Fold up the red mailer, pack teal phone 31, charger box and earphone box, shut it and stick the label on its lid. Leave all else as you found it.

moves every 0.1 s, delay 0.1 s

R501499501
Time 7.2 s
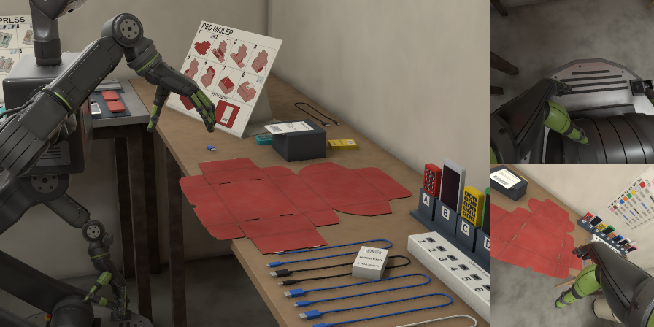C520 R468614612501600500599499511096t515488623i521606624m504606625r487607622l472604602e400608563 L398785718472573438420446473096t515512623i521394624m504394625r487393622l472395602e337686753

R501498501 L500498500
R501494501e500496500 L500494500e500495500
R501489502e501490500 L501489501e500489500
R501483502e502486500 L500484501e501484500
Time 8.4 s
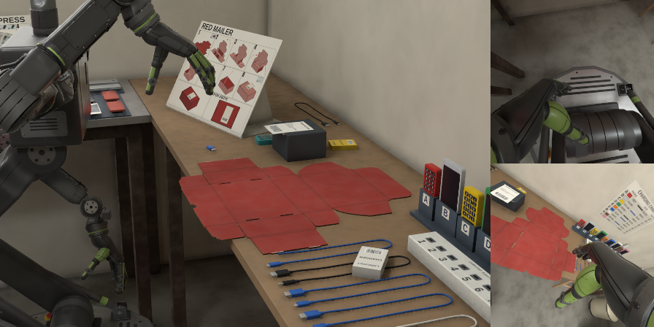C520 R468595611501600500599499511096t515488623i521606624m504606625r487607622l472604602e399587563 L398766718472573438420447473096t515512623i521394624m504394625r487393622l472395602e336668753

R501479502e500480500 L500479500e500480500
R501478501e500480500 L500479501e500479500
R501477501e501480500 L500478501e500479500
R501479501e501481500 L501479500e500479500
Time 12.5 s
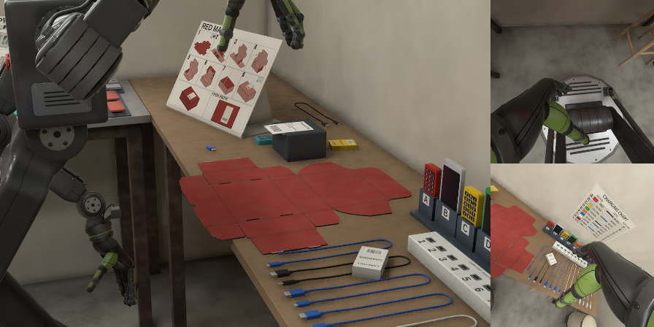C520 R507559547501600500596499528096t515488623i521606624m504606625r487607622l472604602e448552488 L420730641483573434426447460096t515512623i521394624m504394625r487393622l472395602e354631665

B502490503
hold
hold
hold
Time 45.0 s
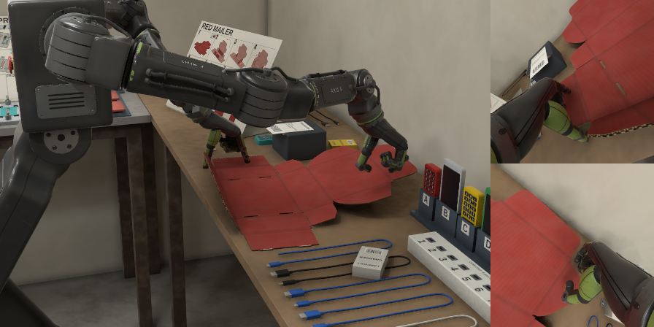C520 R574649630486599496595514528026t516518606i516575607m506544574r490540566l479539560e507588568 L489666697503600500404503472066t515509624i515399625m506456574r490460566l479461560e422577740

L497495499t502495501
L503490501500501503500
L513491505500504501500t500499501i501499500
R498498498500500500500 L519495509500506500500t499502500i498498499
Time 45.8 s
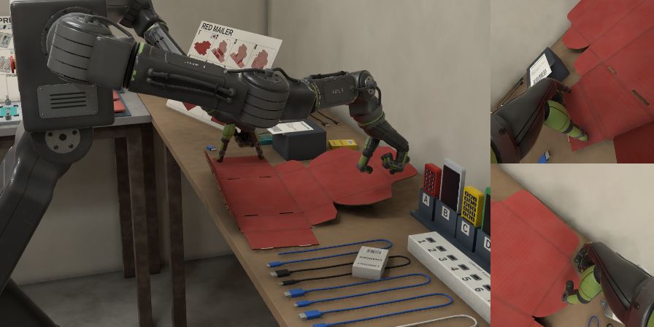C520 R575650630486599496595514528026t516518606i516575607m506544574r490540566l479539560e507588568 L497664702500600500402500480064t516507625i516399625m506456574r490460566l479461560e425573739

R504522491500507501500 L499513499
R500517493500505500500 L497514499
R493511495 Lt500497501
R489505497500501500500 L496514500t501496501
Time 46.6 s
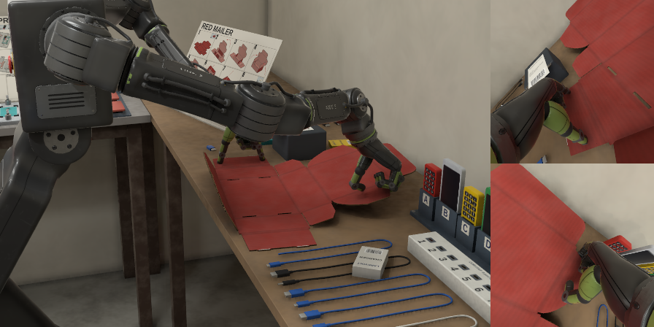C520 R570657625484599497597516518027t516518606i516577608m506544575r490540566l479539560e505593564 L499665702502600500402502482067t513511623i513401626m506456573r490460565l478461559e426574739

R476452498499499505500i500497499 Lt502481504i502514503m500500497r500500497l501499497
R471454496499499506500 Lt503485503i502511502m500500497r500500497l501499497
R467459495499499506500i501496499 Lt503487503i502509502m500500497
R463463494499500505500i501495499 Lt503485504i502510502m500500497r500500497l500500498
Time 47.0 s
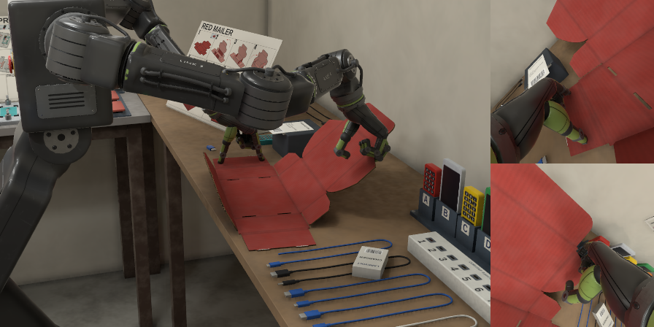C520 R559637623478597496596522518027t516518606i516578608m506543574r490540566l479539560e508585555 L499665702502600500402502482066t513511623i513404626m506456569r490460561l479460555e426574739

R458467494499500505500 Lm500500497l500500498
R455472493499500506500i501495498e499489480 Li502508502m500500497r500499497l500500498
R453478492499499506500m499501501 Lt502474504i502519502l500499499
R451484491499499506500i500496498 Lt503466504i503527501m500499498l500499499
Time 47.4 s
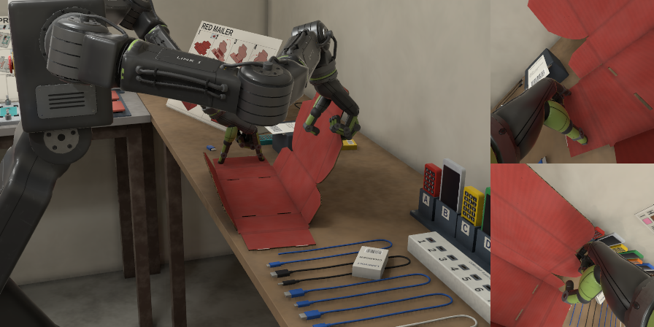C520 R544625620473596495594528517026t516518606i516576608m506543574r490540566l479539560e508580546 L499665702502600500402502482066t513511623i513404626m506456566r490460559l479460553e426575739

R449489491499500505500 Lt503469504i503525502r500499499l500499499
R449495491498500505500 Lt503473504i503522502m500499498
R449501491498500506500i500498500 Lt503483503i502512502r500499499l500499499
R450508492499500506500i500499500m501500499e496506491 Lt503489502i502507501r499499499
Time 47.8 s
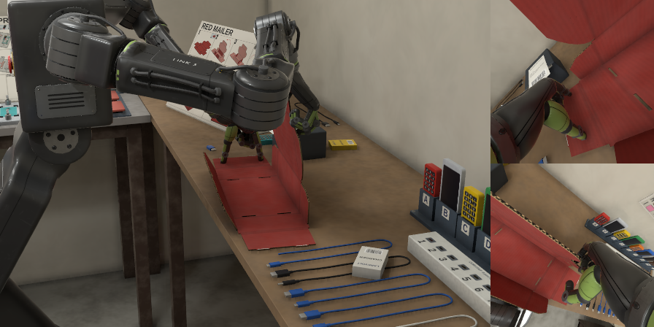C520 R519621615466594493592535517025t516518606i517573606m505544575r490540566l479539560e506580539 L499665702502600500402502481058t512504625i514407627m506455563r490459557l478459552e426574739

R452514492499500505500 Lt502493502i501504501
R453520492499499505500 Lt503487502i502510501r499499499
R456526492498499506500i500500501
R460531493498500506500i499501501
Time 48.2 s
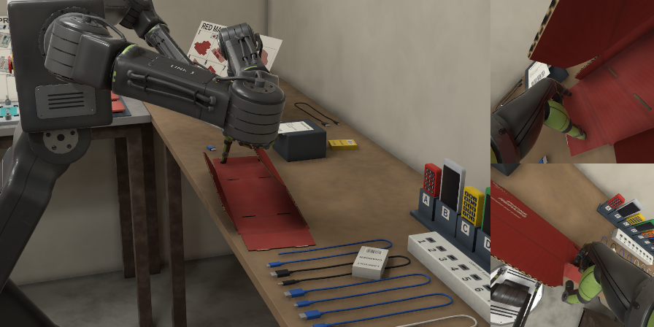C520 R501626612460592493590540517025t516518606i517573607m506544574r490540566l479539560e504585536 L499665702501600500402501481058t512504625i513407627m506455563r490458556l478458551e426574739

R463536494499500505500 Lt503490502i502507501
R473530496500500504500 Lt503494502i502504501
R487515498i500501500 Lt502496501i501501500
R504496501500500500500 Lt502498500i501499500m500500501r500500501l501501501
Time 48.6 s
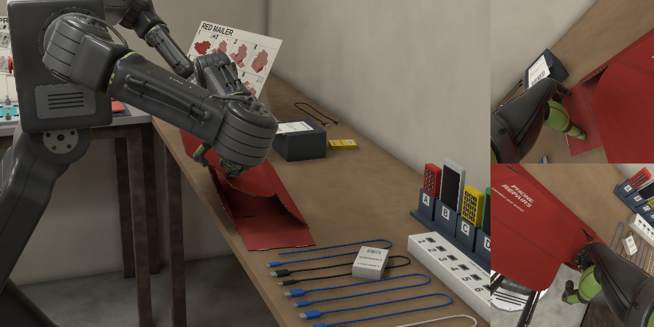C520 R485640609454588492587547517026t516518606i516574607m506544574r490540566l479539560e501594534 L499665702502600500402502482058t513504625i514406627m506455563r489458556l478458551e426574739

R519479504500500498500 Lt502500500i501498500m500501503r500500502l501501502
R530469507500500497500e510478504 Lt503501500i502497500m500501504r500501503l501501503
R535469508500500496500 Li502496499m500501504r500501503l500501503
R538473509500500496500 Lt503501500m500500504r500501503l500501503
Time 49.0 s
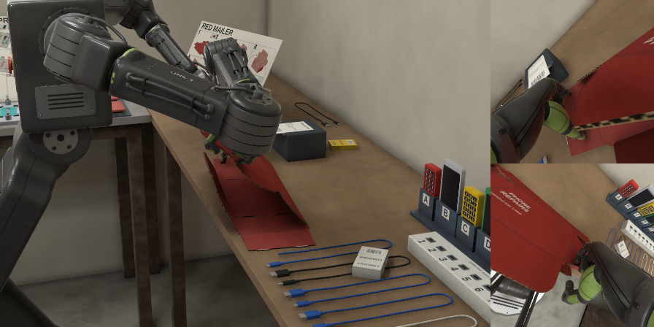C520 R491633610456590492588544517026t516518606i516575607m506544574r490540566l479539560e503589534 L499665702501600500402501481058t512504625i513406627m506456566r490458558l479459553e426574739

R540478509501500496500 Lt502497501i501500500
R542482509501500496500 Lt502492502i501504501m501500500r501500500l501500500
R543486508501500496500 Lt502488502i501507501m500500497r500499498l501499498
R544490509501500496500 Lt503486502i502510501r500499497
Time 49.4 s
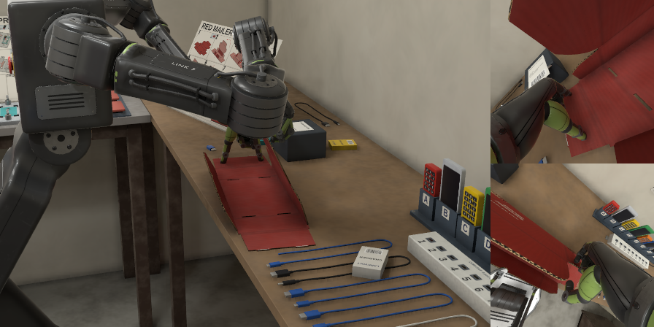C520 R511622614462592493591539517026t516518606i516575607m506544574r490540566l479539560e505583537 L499665702501600500402501482058t512504625i514407627m507456569r490459561l479460555e426574739

R544494510501500496500i499501501 Lt503485502i502512501m500500497l500499498
R545499510501500496500i500500501e504493510 Lt503486502i502511501m500500497r500499497l500500498
R545504509501500495500i500499500 Lt503490502i502507501l500499498
R539502508i500499499 Lt503494501i502503501m500499498
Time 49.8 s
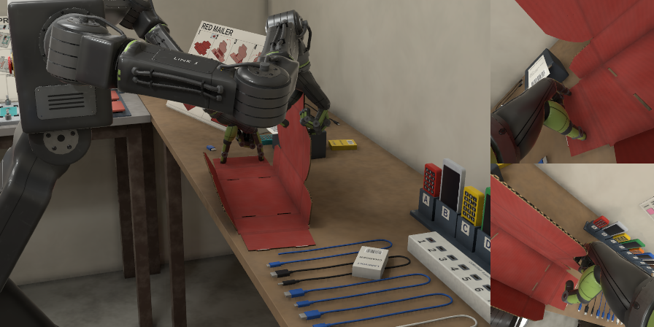C520 R530621617467594494592534518026t516518606i516576608m506544574r490540566l479539560e507579541 L499665702501600500402501482059t512505625i514405626m506456564r490458557l478459552e426574739

R528493506500500498500 Lt503496501i502501501
R521485505 Lt502498501i501499500m500500501r500500501l500501501
R519483505 Lt502499501i501498500m500501503r500501502l501501502
R514487504 Lt502498501i501499500m500501504r500501503l501501503
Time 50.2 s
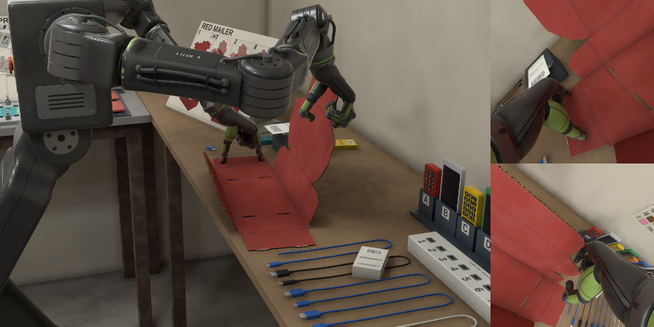C520 R541618619469595494593532518026t516518606i516575607m506544574r490540566l479539560e508577546 L499665702501600500402501481059t512505625i514406627m506455563r490457557l478458552e426574739

R506493502 Lt503492502i502503501m500500502l501501501
R501498501 Lt503486502i502510501m500499500r499500500
Lt503484502i502513501m500499498r500499498l500499498
Lm500500497l500499498
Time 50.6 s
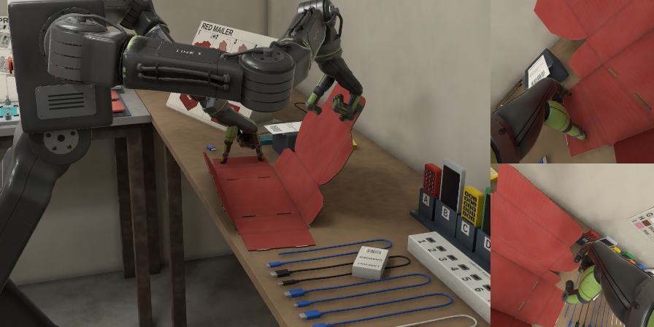C520 R545614620469595494593531518026t516518606i516575607m506544574r490540566l479539560e509575548 L499665702502600500402501482059t512504625i514406627m506456566r490458559l479460554e426574739

Lt503487502i502510502m500500497r500499498
Lt503491502i502506501l500500499
R500501502 Lt502494502i501502501
L494516501t502496501i501500500m500500501
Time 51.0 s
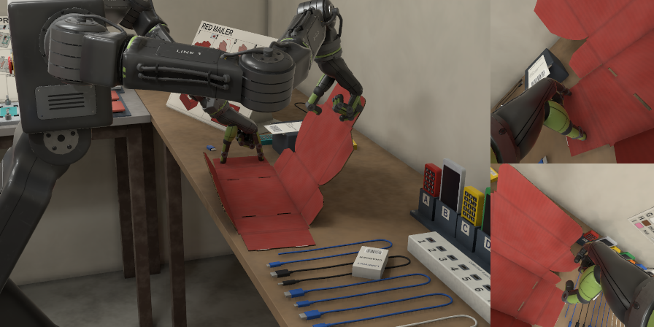C520 R545615620470595494593531518026t516518606i516575607m506544574r490540566l479539560e509575548 L499665702501600500402501482059t513505625i514405627m506455563r490457557l478459552e426574739

Lt502498501i501499500m500500502r500500501l501500501
Lt502497501i501500500m500501503r500501502l501501502
Lt503491502i502505501
R499500500500499500500t500495504i499506505 Lt503483502i502512501
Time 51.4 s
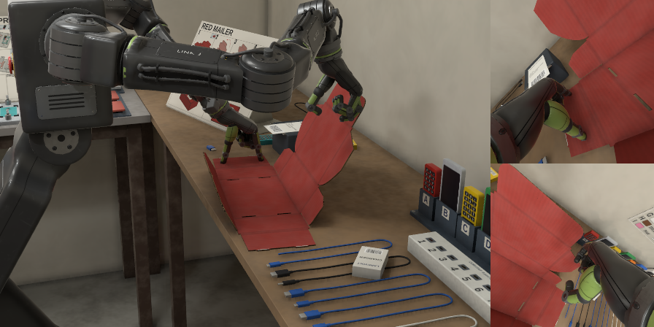C520 R545615621469595494593531518026t516518606i516575607m506544574r490540566l479539560e509575549 L499665702501600500402501482059t512505625i514407627m506456565r490458558l479459553e426574739

R490504499502493499500t500491512i499515516 Lm500499498r500499498l500499499
R481509497503486497500t499484517i499518517
R478515498503483497500t499487513i500512510 Lt502484503i501509501m500499498l500499498
R479519501503482497500t500490506 Lt502486503i501506501
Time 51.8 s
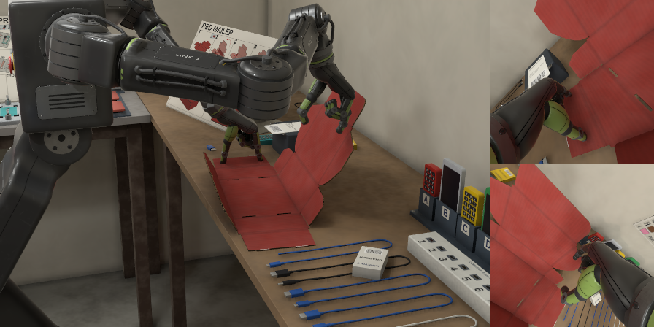C520 R541617620472596493592529528043t516509618i515591623m506544574r490540566l479539560e508577544 L499665702501600500402501482059t513506624i514409627m506455564r490457557l478459552e426574739

R480522504504482497500 Lt502489502i501503500m500500499r500500499
R481523506504482498500e494511488 Lt503488502i502505501
R482525508504482498500t499499500 Lt503484502i502509501
R483526510504483497500t499500500
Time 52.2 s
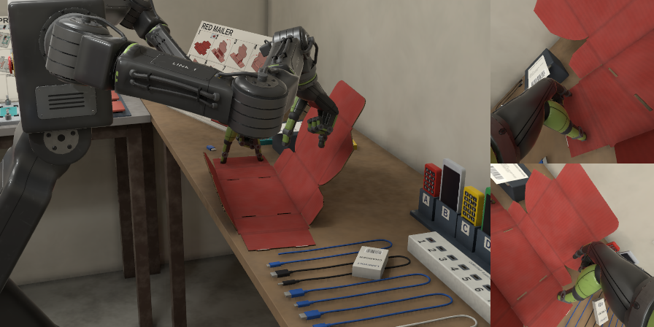C520 R532627621479597491580522556055t516499624i515595625m506544574r490540566l479539560e505583538 L499665702501600500402501482059t513506625i514408627m506455563r490457556l478458551e426574739

R483526511504483497500 Lt502486503i501507501
R484524511503482497500 L493514501t502488503i501505501
R484524510503482497500 L493508501t502490502i501503500
R484524511504482498500 L493499501t502488502i501506501
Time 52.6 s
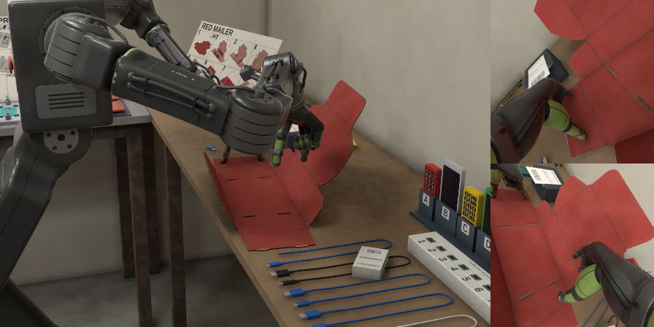C520 R525639626486599491563516576055t515499625i515595625m506544574r490540566l479539560e503589536 L499665702501600500402501482057t513504625i514408627m506455563r490457556l478458551e426574739

R484523511504483498500 L494489501t502486502i501510501
R483521510504483497500 L497480499501501500500t501483501i501516499
R482521509504482497500 L500482496502506497500t501472499i502526496m500500501r499500501l500500501
R482522508504482497500 L502491494503512494500t502466495i503532491r499500500
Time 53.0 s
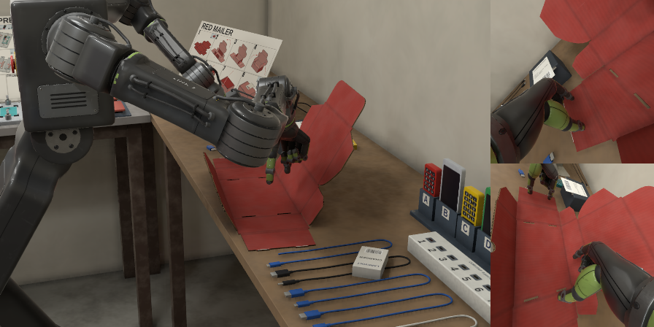C520 R519649631492599493541509591055t515499625i515595625m506544574r490540566l479539560e501595536 L498660702501600500401501483031t515486627i516425628m506455563r490457556l478458551e424572740

R483523507504482497500 L504498494504515492500t500515497i499480498m500501511r500502510l501503508e497501501
R483524507504482497500e497508503 L506499494504515491500t500525494i498473493
R483525507504483497500e497508504 L507498494504515491500t499524492
R485525506504484497500 L507498495504516492500t499507492i499494492r500500502l500500502
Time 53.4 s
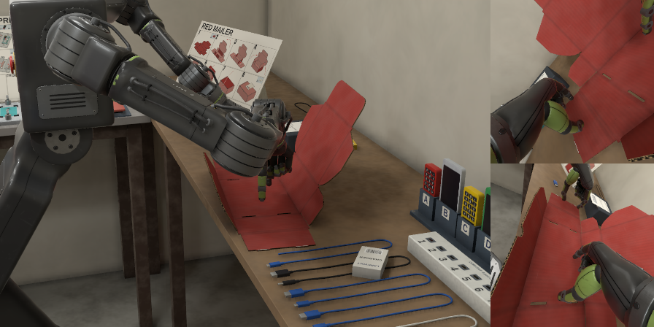C520 R512659634498600497516503599055t515499625i515595625m506544574r490540566l479539560e499599537 L501659700513599505401513505036t516489623i515419622m506457573r490460565l479461559e422572740

R490523502503490499500 L506499495503516492500t500499492i500502492
R496516500 L507498496503515491500t501490496i501508499r500500499l500499500
R499499498499501500500 L498499500500497501500t501478494i502520495m500500497r500500497l500499498
Lt502469490i504528490l501500497
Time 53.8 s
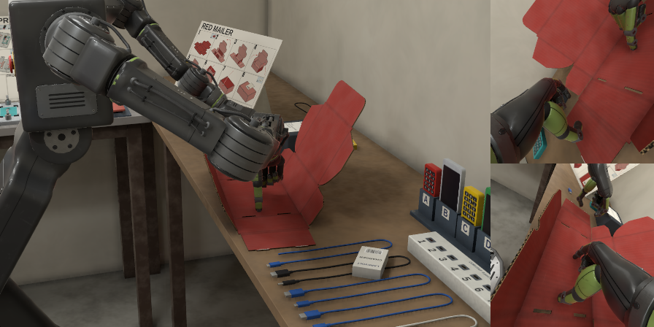C520 R509665637500600501504499600057t514497624i515594625m506544574r490540566l479539560e498602539 L504658698525597506406522526035t516488615i515420614m506456574r490460566l479461559e420574741

L499499499499496503500t502475490i504524488m500500497r500500497l501500497
Lt502487492i503511492m500500497r500500497l501499498
R499499499500500500500 Lt501498498i500500499m500500497r500500497l501500498
Lt499520503i497484503m500500502r500499503l500500504
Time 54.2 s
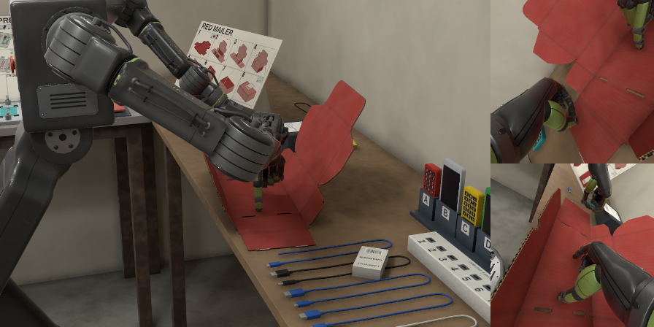C520 R509665636500600500505500600055t515499624i515595625m506544574r490540566l479539560e498602538 L503658699520598506403518518000t518459605i520446604m506456569r490460562l479460556e421573741

Lt496529507i495473508m500499503
Lt498524505m500499503l500500503
Lt499512502m500500503r500500502l500500501
Lt500504500r500501501
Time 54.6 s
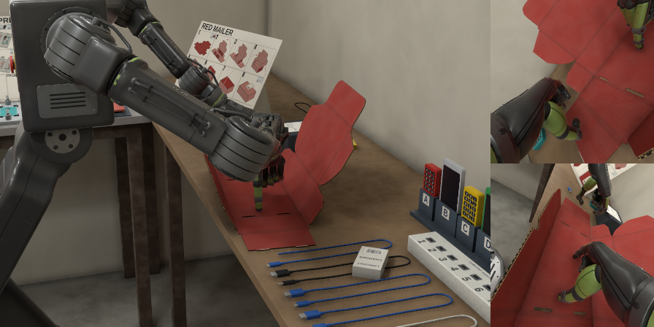C520 R509665636500600500504500600055t515499624i515595625m506544574r490540566l479539560e498602538 L503658699520598506403518518032t515485611i515421612m506456572r490459565l479461559e421573741

R500501499 L500499499501501499500i500499500
R500507499 L502501497502507496500
R499512499 L505503495503513493500
R499513498 L508503495503515492500
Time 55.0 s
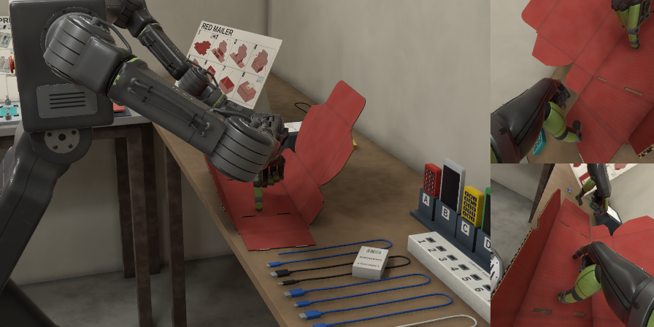C520 R509665637500600501504499600056t515497624i515593626m506544574r490540566l479539560e498602539 L504659698524597506406522525035t515487611i515419612m506456574r490460566l479461560e420574741

L510502495504515492500
Rt501504500i500503499 L510501495504515492500
L510501495504515492500
Rt501505501i500504500 L510501495503515492500
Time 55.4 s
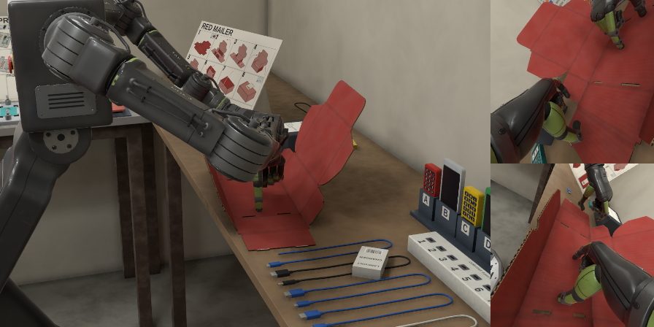C520 R509665637500600501504499600057t515496624i515592625m506544574r490540566l479539560e498602539 L508659696536593505417530547035t515487611i515419612m506456574r490460566l479461560e419579740

Rt501505501i500504500 L509500495503516491500
Rt501506501 L509500496503516491500
Ri500505499 L509501497504515492500
Rt500507501 L509501496504515492500
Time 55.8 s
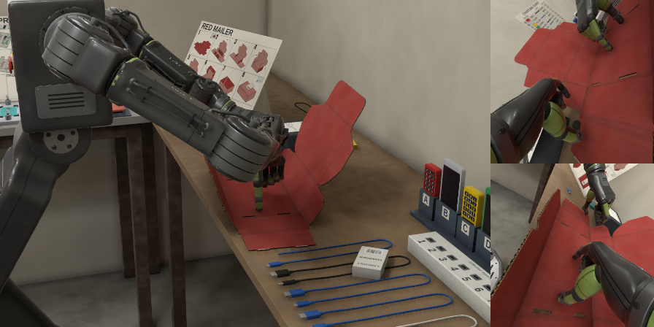C520 R509665637500600501504499600057t515497624i515593626m506544574r490540566l479539560e498602539 L513660694548588500434536566035t515487611i515419612m506456574r490460566l479461560e416587739

Ri499506499 L509501497503515492500
L509502498503515492500
Rt500508501 L509502498504515492500e501523489
L508502498504514492500e504520489
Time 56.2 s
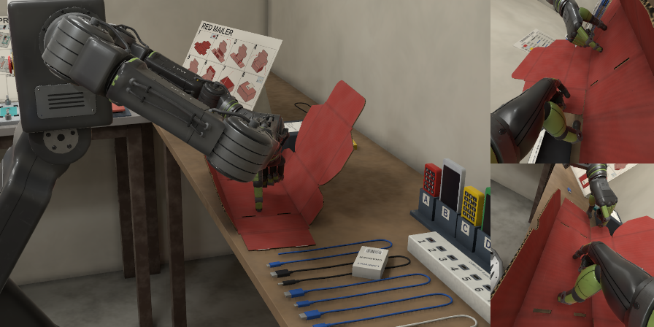C520 R509665637500600501504499600058t515497624i515596625m506544574r490540566l479539560e498602539 L517660693558581493456538581035t515487611i515419612m506456574r490460566l479461560e415597735

L508503498503514492500e508516490
Rt501509502 L509502498503515491500
Ri501501500 L510503498504515492500
Rt501510501 L511504498504515492500
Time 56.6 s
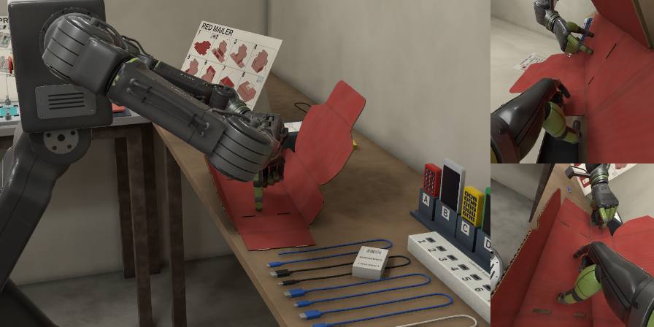C520 R509665637500600500504500600058t515497624i515597625m506544574r490540566l479539560e498602539 L520661692565574484479538590035t515487611i515419612m506456574r490460566l479461560e418605731

Ri500500501 L511504498504514493500
Rt500509501i500492501l500500499 L506503499502509496500
Rt500515501i500484501m500500497r500500497l500500497
Rt500522501i501476500
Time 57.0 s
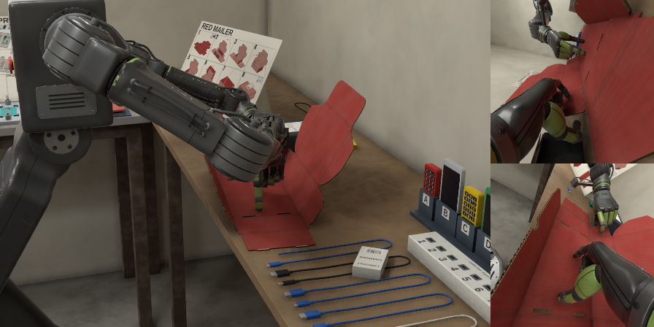C520 R509665637500600501504499600058t515497624i515596625m506544574r490540566l479539559e498602539 L524663691567570476498535594035t515487611i515419612m506456574r490460566l479461560e426608726

Rt500524501m500500497r500500497l501500497
Rt500520501i501483501m500500497r500500497l501501498 L500499499
Rt500513501i501493501m500500497r500500497l501501498
Rt501508501i501497501m500500497r500500497l500500498 L500499498
